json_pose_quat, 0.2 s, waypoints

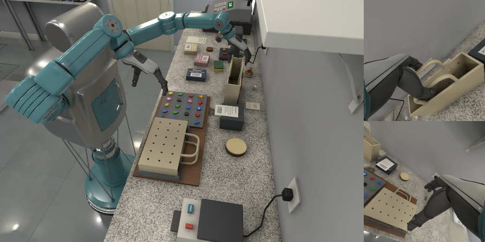R 424 -100 369, 0 0 -100, 100 0 0, 96, tips 15 -12 123, 21 106 124, 4 106 125. L 669 427 214, 1 0 -100, -100 -10 -1, 59, tips 15 -17 124, 21 -91 126, 4 -91 125. Base. Camera 736 -669 859, -22 66 -72, 95 32 0
{"right": {"position": [0.424, -0.100, 0.369], "rotation": [0.000, 0.707, 0.707, 0.000], "gripper": 0.096, "thumb": [0.015, -0.012, 0.123], "index": [0.021, 0.106, 0.124], "middle": [0.004, 0.106, 0.125]}, "left": {"position": [0.669, 0.427, 0.214], "rotation": [0.003, -0.741, 0.672, -0.001], "gripper": 0.059, "thumb": [0.015, -0.017, 0.124], "index": [0.021, -0.091, 0.126], "middle": [0.004, -0.091, 0.125]}, "base": [0.000, 0.000, 0.000]}

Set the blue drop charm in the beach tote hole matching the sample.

{"right": {"position": [0.424, -0.100, 0.368]}, "left": {"position": [0.669, 0.426, 0.216], "rotation": [-0.001, -0.736, 0.677, 0.000], "gripper": 0.040, "thumb": [0.017, -0.047, 0.116], "index": [0.021, -0.065, 0.123], "middle": [0.004, -0.077, 0.124]}}
